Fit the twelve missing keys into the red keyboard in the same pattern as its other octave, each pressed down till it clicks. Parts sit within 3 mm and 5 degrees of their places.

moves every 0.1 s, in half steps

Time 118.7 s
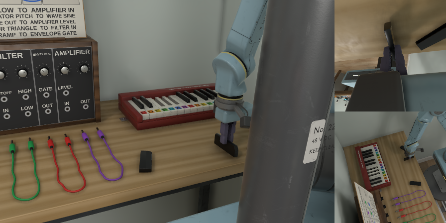C522 R541594438500600499587500549009e559469409

R464436548
R445446571
R436464585500502502500
R431482591
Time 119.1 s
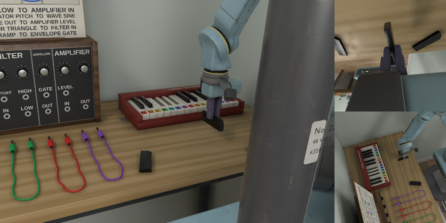C522 R531583451500600499588500548009e558468409

R432492593500502500500
R432498593500504500500e471546558
R432500593e469550559
R432500593502502500500e462554556
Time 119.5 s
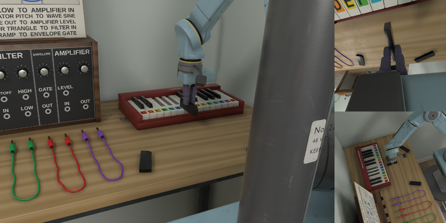C522 R516582472500600499589500546009e551478421

R431500591502502500500
R433502590
R433504590500502502500
R445508577
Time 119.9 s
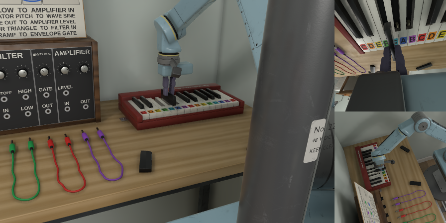C522 R501582491500600499589500545009e541492432

R457510560
R474508535
R489504515
hold
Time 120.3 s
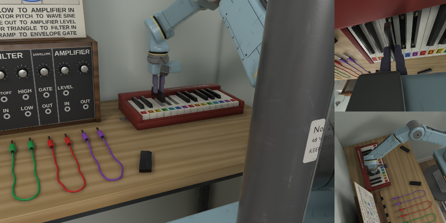C522 R495584500500600499589500545009e535500437

hold
hold
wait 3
R499506504501502498500
R498512509
